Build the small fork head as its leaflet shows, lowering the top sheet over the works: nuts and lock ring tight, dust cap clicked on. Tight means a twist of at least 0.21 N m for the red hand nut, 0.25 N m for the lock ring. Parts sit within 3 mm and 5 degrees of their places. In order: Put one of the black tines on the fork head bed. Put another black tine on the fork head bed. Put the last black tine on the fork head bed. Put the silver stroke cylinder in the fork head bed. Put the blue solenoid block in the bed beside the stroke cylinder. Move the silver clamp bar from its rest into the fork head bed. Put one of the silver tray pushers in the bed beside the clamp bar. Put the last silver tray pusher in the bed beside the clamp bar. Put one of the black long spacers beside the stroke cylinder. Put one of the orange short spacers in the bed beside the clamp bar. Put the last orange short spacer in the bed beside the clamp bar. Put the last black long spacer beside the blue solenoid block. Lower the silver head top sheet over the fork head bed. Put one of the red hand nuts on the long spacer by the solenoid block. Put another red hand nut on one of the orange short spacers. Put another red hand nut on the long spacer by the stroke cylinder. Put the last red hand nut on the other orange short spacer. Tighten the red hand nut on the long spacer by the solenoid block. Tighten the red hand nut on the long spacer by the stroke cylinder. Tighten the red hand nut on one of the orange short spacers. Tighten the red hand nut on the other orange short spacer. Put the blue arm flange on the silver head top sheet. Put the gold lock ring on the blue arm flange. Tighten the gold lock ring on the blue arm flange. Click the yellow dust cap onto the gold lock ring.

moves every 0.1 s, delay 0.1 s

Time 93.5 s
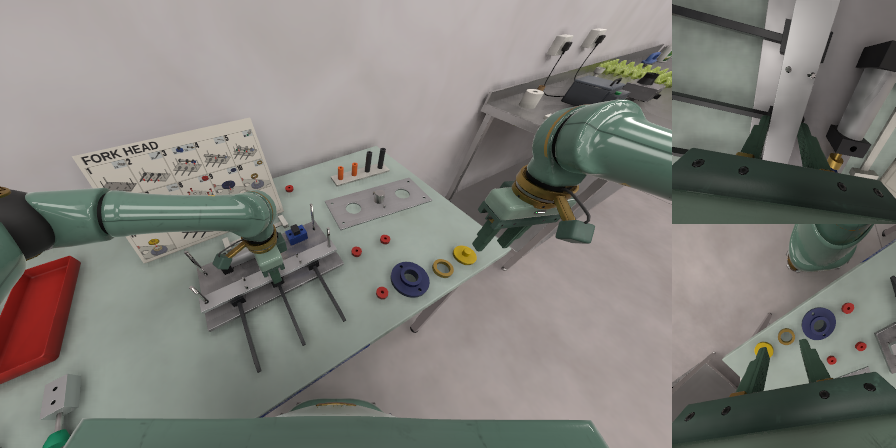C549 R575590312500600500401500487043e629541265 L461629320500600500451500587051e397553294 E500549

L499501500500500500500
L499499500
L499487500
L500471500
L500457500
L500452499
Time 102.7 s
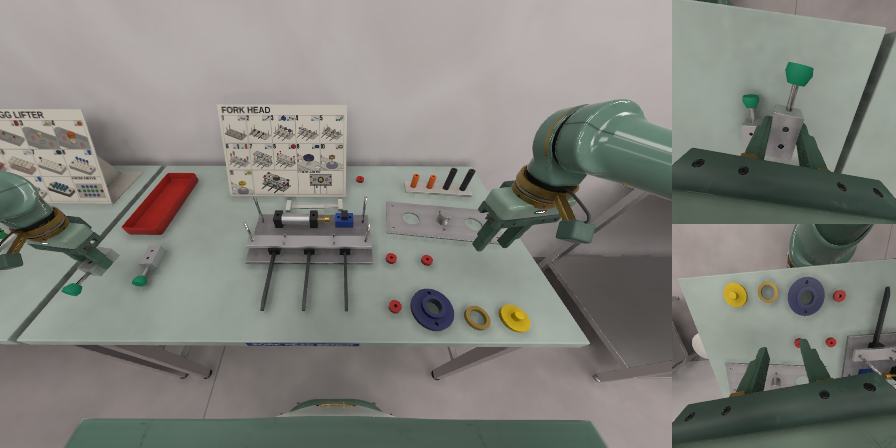C549 R575590312500600499401500487043e629541265 L364618321499600500401499513034e364543251 E500549

L556498498e501495505
L556498498500498499500
L556498498500498499500
L557499498
L557499498500499499500
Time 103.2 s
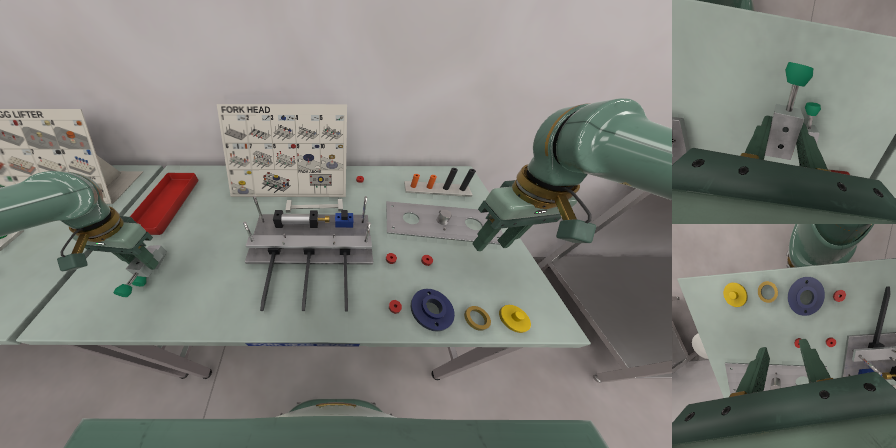C549 R575589311500600499401500487043e629541265 L393617320499600500400499510034e366542256 E500549

L556499499500498500500
L556499501500498500500
L556499503499498499500
L555499506
L555499510500499500500
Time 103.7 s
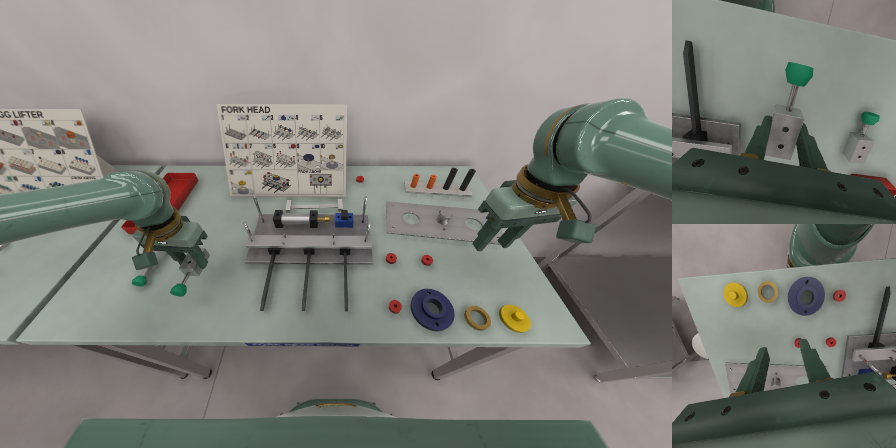C549 R575589311500600499401500487043e629540264 L422617321500600498400500506034e374543272 E500549

L554499514501498500500e531499540
L552499518e534497539
L550499522500498499500
L548499526
L545499529500498500500
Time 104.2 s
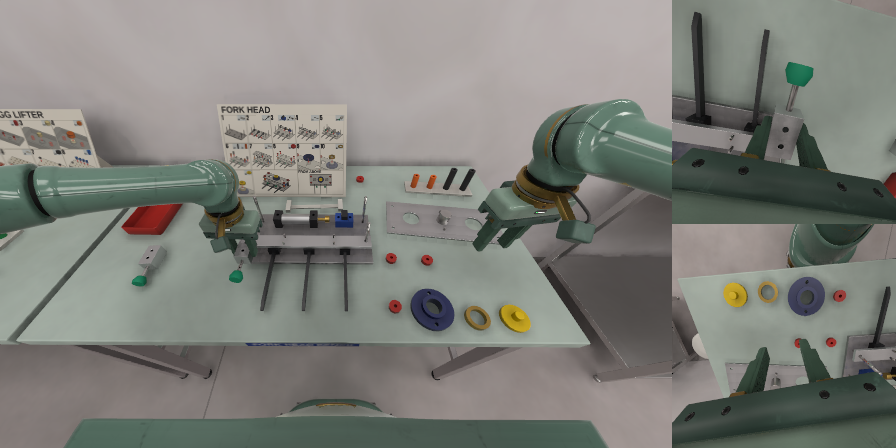C549 R575590311500600499401500487043e629541264 L450617331499600498400500503034e393543292 E500549

L542499530
L532499526501499499500
L521499519
L509499510
hold
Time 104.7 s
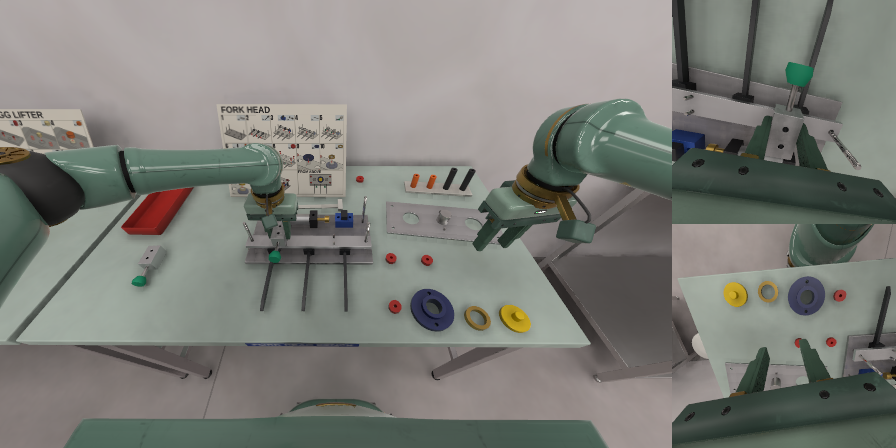C549 R575590311500600499401500487043e629541264 L465617342500600498400500501034e408544301 E500549

L500498500
hold
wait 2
L499499500
L499499501
hold
